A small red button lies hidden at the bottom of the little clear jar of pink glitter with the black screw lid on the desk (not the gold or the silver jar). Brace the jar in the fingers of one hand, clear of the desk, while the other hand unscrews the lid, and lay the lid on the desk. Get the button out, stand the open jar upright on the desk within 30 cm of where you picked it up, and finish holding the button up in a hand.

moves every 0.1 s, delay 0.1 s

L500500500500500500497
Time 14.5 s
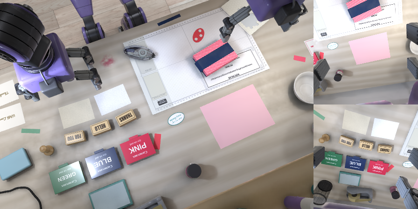C575 R445659306500600500593500537128e370614340 L552647337500600500593500537128e564609417

L496505497498494501500
L490513491494486501492
L485521485490477503500
L480527479486469506495e511514509
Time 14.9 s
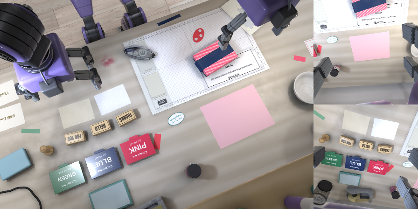C575 R445659306500600500593500537128e370614340 L549651334499600494586504551120e565610417

L478530474484463509500e512518508
L477532470483460512494e510515507
L478531468482460516500e508512507
L480530468482461519495e507512505
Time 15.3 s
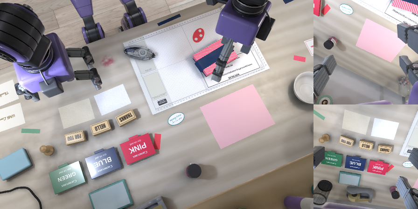C575 R445658306500600500593500537128e370614340 L540664322496595469543530585108e569616420

L483528468483461522500
L485526468483463524494
L487526470484465526500
L489524472484468529500
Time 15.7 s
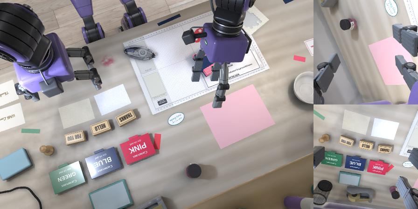C575 R445659306500600500593500537128e370614340 L533676308493581442478555581097e571622420

L492523474485471530495
L495521478486475530500
L496521479487477530495
L498525479487478531500
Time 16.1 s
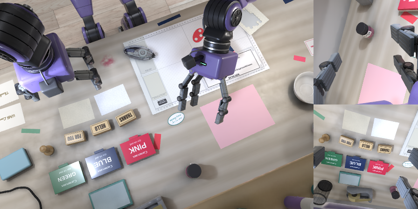C575 R445659306500600500593500537128e370614340 L529686297489563423425546548090e574631419

L498529478487481531500
L498531477489485528500
L500532475492489522500
L500532475494493514500
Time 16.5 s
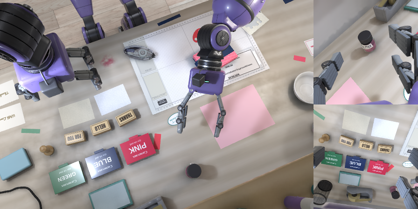C575 R445659306500600500593500537128e370614340 L528698287487544411403513520086e575651415

L500530476496496509497e489551488
L500524480497498505500e489545491
L501519485498498503500e490534494
L501510492
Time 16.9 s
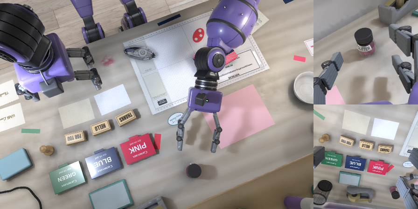C575 R445659306500600500593500537128e370614340 L528710277487538409401501514086e571672410

L500503498500499500497
hold
L500501500500500500500
hold
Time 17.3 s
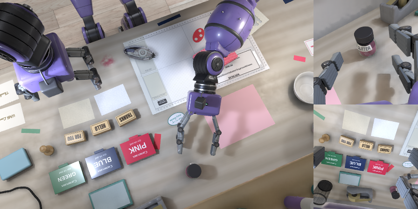C575 R445659306500600500593500537128e370614340 L528711276488538408401500513084e569676409

hold
hold
L499501492500500500497e495506495
L498504484500500500490e490511489
L497506478
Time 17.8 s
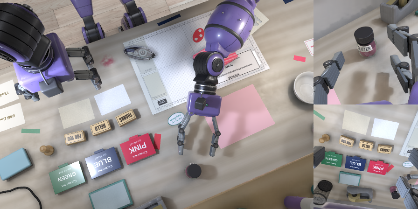C575 R445658306500600500593500537128e370614340 L528712275487538408401500513080e569677408

L496507475500500500494
L496506477
L497505481499500500495
L499505486
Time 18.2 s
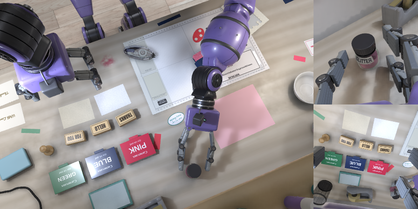C575 R445659306500600500593500537128e370613340 L526715265487538408401500514067e562680400

L499504490500500500471
L499501495
L499500499
hold
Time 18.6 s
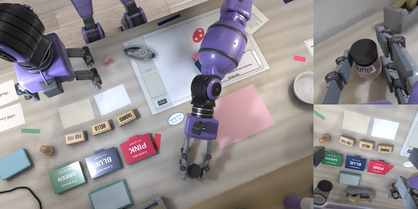C575 R445659306500600500593500537128e370613340 L525716260487537408401500514044e559680396

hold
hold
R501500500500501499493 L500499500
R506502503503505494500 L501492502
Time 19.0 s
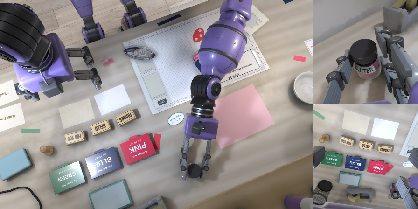C575 R445659306500600500593500537128e370614340 L525716260487537408401500514043e559680396

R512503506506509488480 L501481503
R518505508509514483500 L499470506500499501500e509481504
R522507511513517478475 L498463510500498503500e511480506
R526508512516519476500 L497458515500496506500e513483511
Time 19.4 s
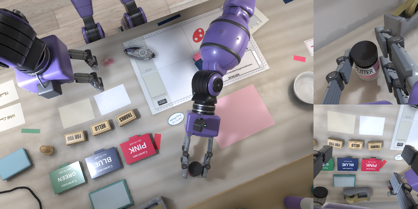C575 R450660308517598507596482524107e366616341 L525709261488537408401499513044e562676397

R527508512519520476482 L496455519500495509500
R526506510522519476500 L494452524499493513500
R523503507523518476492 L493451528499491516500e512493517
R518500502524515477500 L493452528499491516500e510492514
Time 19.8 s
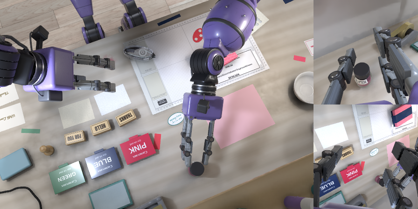C575 R462663313553582522585449487083e357624343 L524689270490535407401486505032e567671403

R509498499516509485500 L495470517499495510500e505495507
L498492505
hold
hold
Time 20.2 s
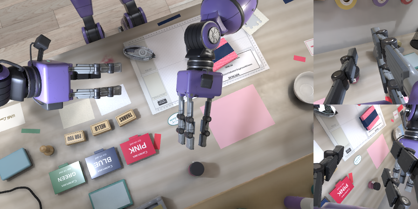C575 R466663314573562530569438462078e353629344 L522676278493533406404471497032e570668407

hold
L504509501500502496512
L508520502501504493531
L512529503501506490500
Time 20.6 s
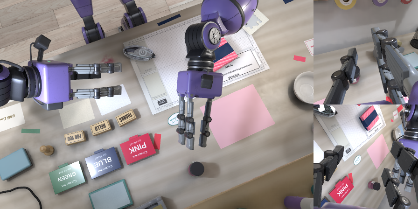C575 R466663314573562530568438462078e353629344 L522677278493533406404473498032e570668408

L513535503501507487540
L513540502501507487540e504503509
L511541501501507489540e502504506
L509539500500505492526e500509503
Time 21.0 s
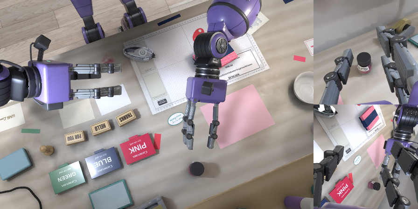C575 R466663314573562530568438462078e352629344 L527692279489536407401490508058e572670411

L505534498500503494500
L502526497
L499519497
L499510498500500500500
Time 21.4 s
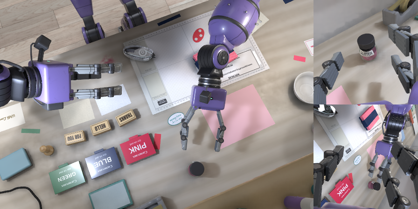C575 R466663314573562530569438462078e353629344 L530707278488537408401500513084e571675412

hold
L500500500
hold
L500501499500500500496
L499503493
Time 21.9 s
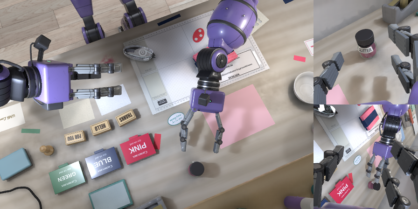C575 R466663314573562530568438462078e353629344 L530710278488537408401500513084e571677412

L498506485500500500489
L496509478
L496511476501500500491
L497509478
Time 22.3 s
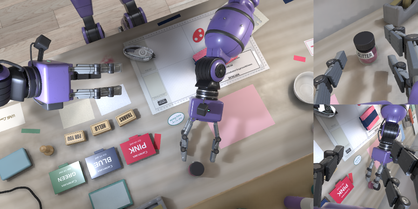C575 R466663314573562530569438462078e353629344 L529713270487537408401500513071e567679406

L498507481500500499496
L498505486e491499487
L498505491500500500470
L500501495
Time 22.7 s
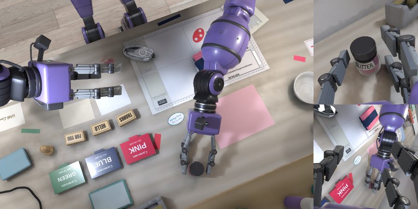C575 R466663314573562530569438462078e353629344 L528716263487538408401500514060e562679399

L499501499
L500500500
hold
hold
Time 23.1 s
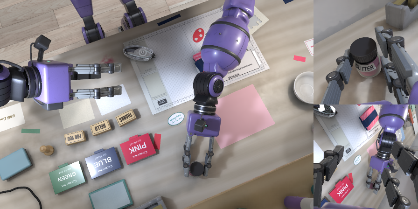C575 R466663314573562530568438462078e353629344 L527716262487538408401500514044e561679398

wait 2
L501497501
L501494501
R501499499503502497500 L500489501
R502498498507503494500 L499485502
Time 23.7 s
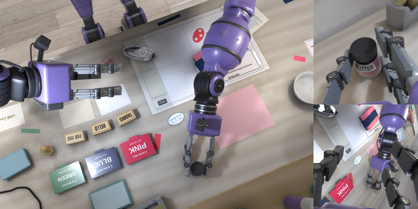C575 R466663314573562530568438462078e353629344 L528715262487538408401500514044e562678398

R503497497511504492500 L499475505500499502500
R504496496513505491497 L500465509500498503500e510483508
R505496496515506489500 L497457515499496506500e512483511
R505495495518506487500 L495453519499494510500e512486514
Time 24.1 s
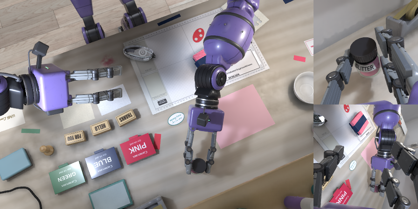C575 R468662312581549534559438449078e351632344 L528705265488537408401498512044e565673400

R505495495520505487497 L493452523499493513500e511491515
R506495495520504487500 L492451526499492515500e511493516
R507495495520503486500 L491452528499491516500e509493513
R507495495521502486497 L490451529498491517500e508492512
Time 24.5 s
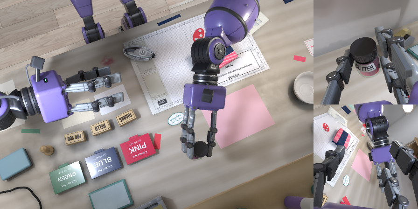C575 R470660310590522537543446428074e351638343 L525683275492534406402480501044e570669407

R507495495521501487500 L490451529498491517500e506492509
R507495494521500487500 L490452529498491517500e504491506
R507495495521498486500 L490452529497491518500e503490504
R507495495521498486500 L489452529497492518500e502489502
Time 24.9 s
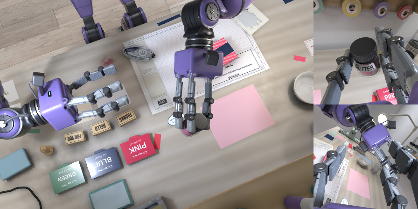C575 R473657308592492538533464412071e354646339 L520662288497530405411455489044e573665411

R509494497520497487500 L489453529497492517500e500489499
R511492499518496488497 L489455530497492517500e499488497
R513492501516496489500 L486463529497492516500e497490493
R515491502514496490500 L482474526497493515500
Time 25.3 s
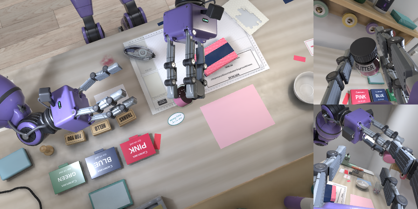C575 R477654306586463535532486406071e360655335 L516641301501525403428433482044e573660412

R515490503510496492500 L478486522497495513500
R514491504508497494500 L477499519498496510500
R513491505506498496500 L479506515499497508500
R511493505504499498500 L482508511499498506500
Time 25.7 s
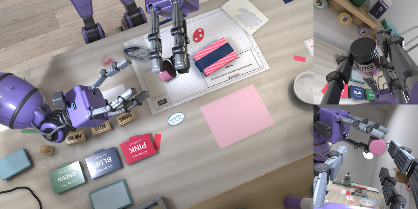C575 R483650307578447532536497407068e367661332 L507635312505521402444420480044e571660406

L490506505
R501499501
R500500500500500500500
hold
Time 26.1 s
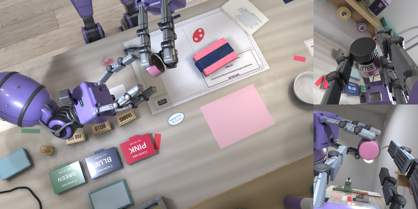C575 R486648309577444531537500407068e368662332 L502637315506521402448417479044e568662403

R501499500
R505497501
R509494502500500499496e508497496
R513492503 Le501496501
R514491504500500500491
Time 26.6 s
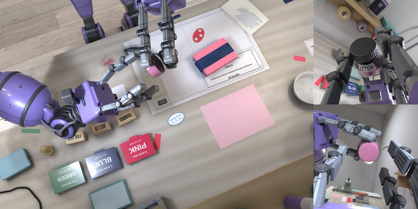C575 R488647309577444531537500407068e370661331 L502637315506521402448417479044e568662403

R513491505
R511492504500500500488
R509493503
R507494503500500500470
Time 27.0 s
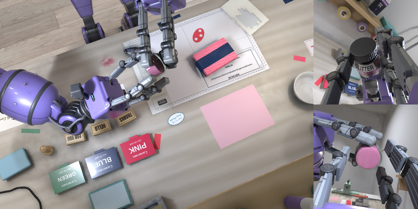C575 R494643311576444531538500407056e373661330 L502637315506521402448417479044e569661403

R504497502
hold
hold
hold
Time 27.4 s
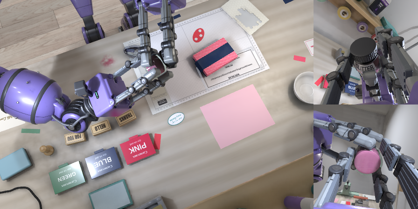C575 R496642312576444531537500407040e375661329 L502637315506521402448417479044e569661403

L500500500
hold
hold
L500500500500500500520
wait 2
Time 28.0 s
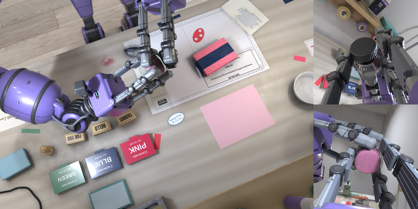C575 R496642312576444531538500407038e375661329 L502637315505521402448417479044e569661403

hold
hold
hold
hold
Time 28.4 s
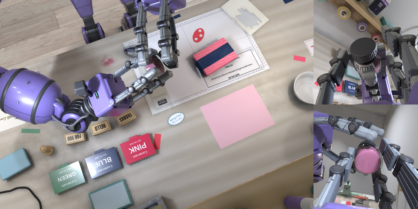C575 R496642312576444531538500407038e374661329 L502637315505521402448417479064e569661403

hold
L504497501502502500500
L512491505504506501500
L520487509507511500503
L524485511509516497500
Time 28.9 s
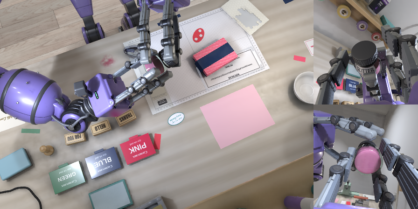C575 R496642311576444531538500407038e374660329 L504635315501524403448417479064e571660407

L521486511507521489500
L514491509504525478500
L509496505501528470500
L506499503497530468500
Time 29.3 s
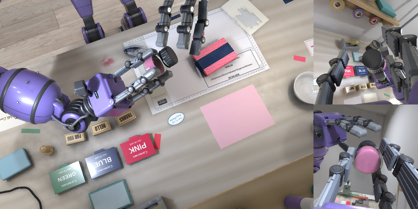C575 R496642312577444531538500407038e374660329 L513630320479536409429431489068e579652425

L506501502494531468500
L506502501492531469500
L505501500490532470500
L504500499488535470500
